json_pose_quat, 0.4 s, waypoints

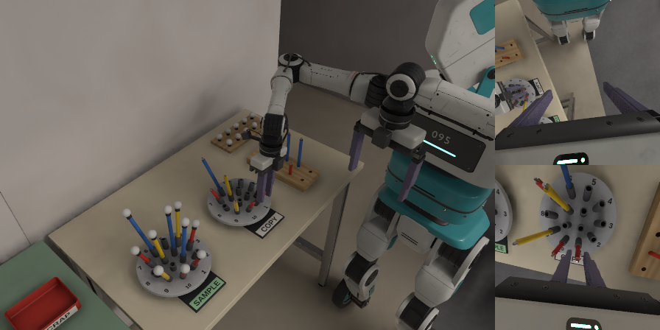R 423 -358 91, 13 2 -99, -98 -18 -13, 30. L 372 -29 356, 0 0 -100, 0 100 0, 128. Base. Camera 1049 285 988, -50 -57 -65, -75 66 0
{"right": {"position": [0.423, -0.358, 0.091], "rotation": [0.050, -0.766, 0.639, -0.041], "gripper": 0.030}, "left": {"position": [0.372, -0.029, 0.356], "rotation": [0.000, 0.000, -1.000, 0.000], "gripper": 0.128}, "base": [0.000, 0.000, 0.000]}

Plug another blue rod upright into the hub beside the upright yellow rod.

{"right": {"position": [0.397, -0.343, 0.150], "rotation": [0.051, -0.766, 0.640, -0.034]}}
